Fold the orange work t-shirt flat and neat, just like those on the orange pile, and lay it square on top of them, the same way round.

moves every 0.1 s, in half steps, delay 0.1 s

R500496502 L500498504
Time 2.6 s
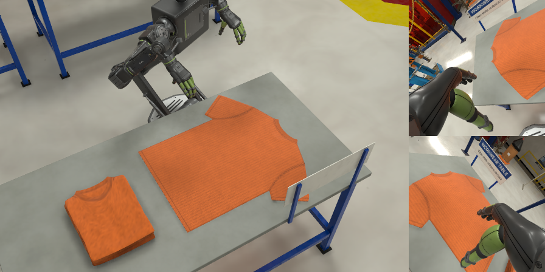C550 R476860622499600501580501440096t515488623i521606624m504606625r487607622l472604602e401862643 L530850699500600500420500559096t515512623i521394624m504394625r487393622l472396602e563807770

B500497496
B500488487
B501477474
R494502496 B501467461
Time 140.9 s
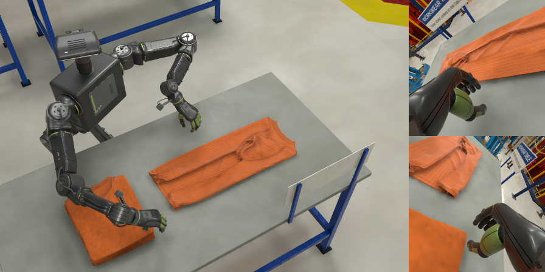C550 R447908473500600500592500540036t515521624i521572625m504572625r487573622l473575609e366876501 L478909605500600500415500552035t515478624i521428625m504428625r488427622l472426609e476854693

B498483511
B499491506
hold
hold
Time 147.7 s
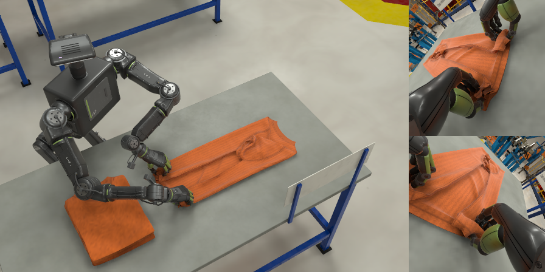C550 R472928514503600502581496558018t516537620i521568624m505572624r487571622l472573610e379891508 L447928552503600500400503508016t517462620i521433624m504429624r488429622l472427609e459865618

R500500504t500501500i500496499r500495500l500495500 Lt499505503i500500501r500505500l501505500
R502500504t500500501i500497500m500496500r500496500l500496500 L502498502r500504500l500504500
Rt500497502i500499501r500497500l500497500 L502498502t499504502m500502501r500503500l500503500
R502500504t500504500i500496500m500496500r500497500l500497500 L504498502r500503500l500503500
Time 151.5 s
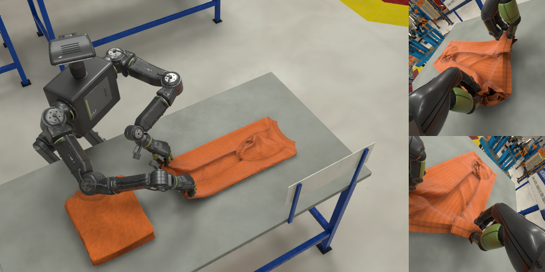C550 R477912517501600501585499553003t516541622i521559625m504559624r487554622l472556610e386883509 L453911554501600500400501500000t516456622i521443625m504445624r488447621l473446609e462853621

R519456513498506500500 L513458517500494502500e505458516
R513470511 L511472515500496502500e503466512
R506480506500502500500 L507482510e500478506
R502490504 L502492504e500488504
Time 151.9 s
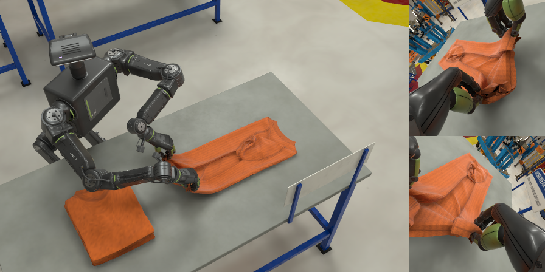C550 R481903519500600500586500551003t516541622i521559625m504559624r487554622l472556610e390878510 L456903557500600500400500496000t516456622i521443625m504445624r488447621l473446609e463843624

hold
hold
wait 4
R500494502 L498494506500496500500
R504488502498502500500 L501488510500494500500
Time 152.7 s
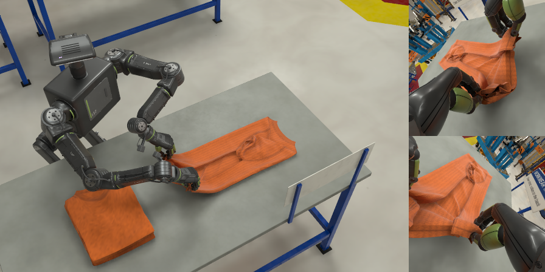C550 R481903519501600500586499551003t516541622i521559625m504559624r487554622l472556610e391878510 L456903557500600500400500496000t516456622i521443625m504445624r488447621l473446609e463842624

R510478503 L503478518500492500500e498476506
R514468505496504498500 L504470526500488500500e497460510
R519462507496506496500 L506464528500484500500e499464514
R521460509496506496500 L510460529500484500500e497462514
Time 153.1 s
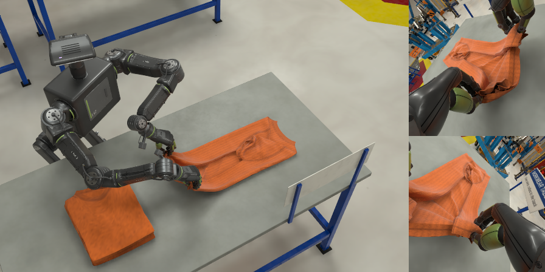C550 R483899519501600499587500549003t516541622i521559625m504559624r487554622l472556610e393875510 L457899560500600500401500489000t516456622i521443625m504445624r488447621l473446609e463837626

R523462508496504498500m500495498 L512460531500484500500e495454518
R525460508496504498500 L514462533500482500500e493452521
R527462512496506498500 L516464531502484500500e491456521
R523468512496506498500 L516468527502486500500e495470518
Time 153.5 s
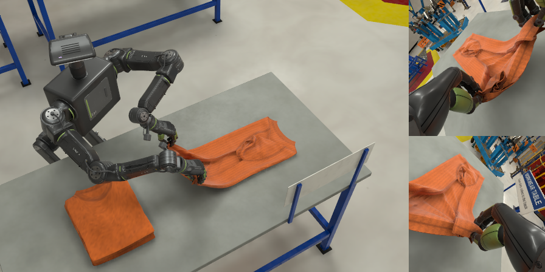C550 R489891520502600496589500546003t516541622i521559625m504559624r487554622l472556610e398868513 L460891567500600500403500476000t516456622i521443625m504445624r488447621l473446609e462827630

R517476509 L513476519500490500500
R510482505 L509484511500494500500
R504492502500502498500 L502492506
hold
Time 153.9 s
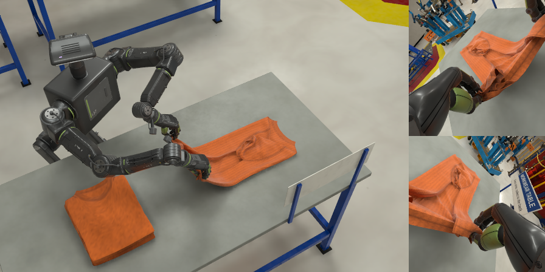C550 R493886522503600494590500543003t515541622i522559625m503559624r487554622l472556610e401864516 L463886571500600500405500469000t516456622i521443625m504445624r488447621l473446609e462823634

hold
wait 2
L498498502
hold
hold
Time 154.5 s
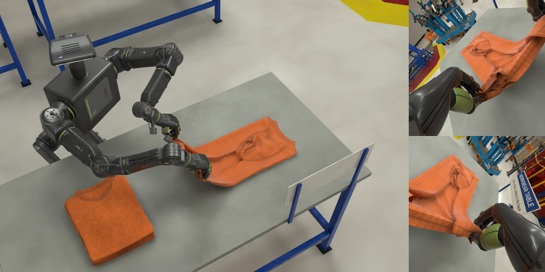C550 R494886522504600494590499543003t515541622i522559625m503559624r487554622l472556610e401864516 L463886571500600500405500469000t516456622i521443625m504445624r488447621l473446609e462823634

B501502500
B504507500
B509515500
B514524500
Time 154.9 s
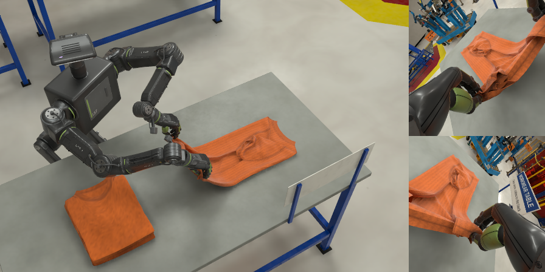C550 R496886523504600494591499542003t515541622i522559625m503559624r487554622l472556610e405864518 L465885572500600501405501469000t516456622i521443625m504445624r488447621l473446609e465823636

B519531500
B523539500
B527544500
B529549500
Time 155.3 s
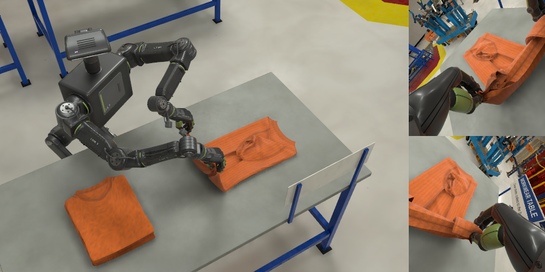C550 R513886533504600494590499543003t515541622i522559625m503559624r487554622l472556610e421864528 L483886582500600500405500469000t516456622i521443625m504445624r488447621l473446609e482823645

B532553500
R498498504 B533555500
B534558501
B534558500
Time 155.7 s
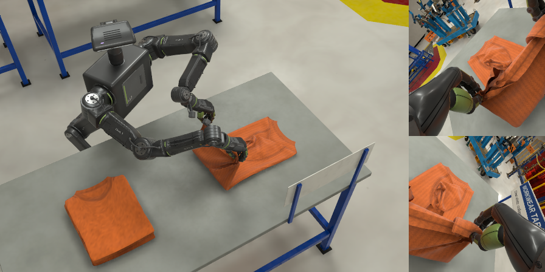C550 R535886545504600494590499543003t515541622i522559625m503559624r487554622l472556610e439864538 L504886594500600501405500469000t516456622i521443625m504445624r488447621l473446609e500823655

B533556500
B532553500
B530550500
B527546500
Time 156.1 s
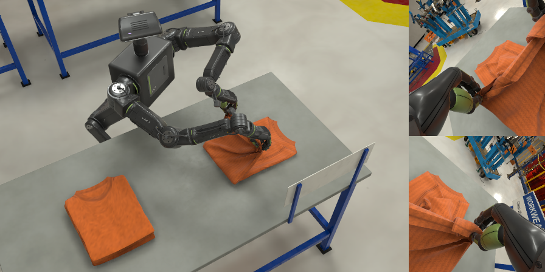C550 R560886560504600494590499543003t515541622i522559625m503559624r487554622l472556610e464864552 L529886609500600500405500469000t516456622i521443625m504445624r488447621l473446609e525823670

B524540500
B520533500
B515525500
B510517500
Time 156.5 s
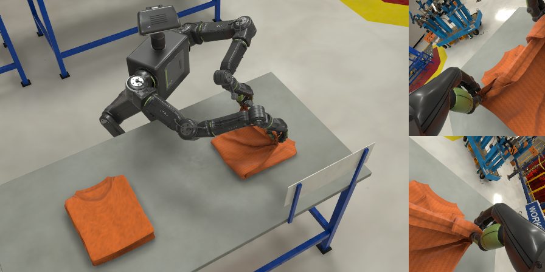C550 R578886571503600494590500543003t516541622i522559625m503559624r487554622l472556610e485864564 L548886620500600500405500469000t516456622i521443625m504445624r488447621l473446609e546823682

B506509500
hold
hold
hold
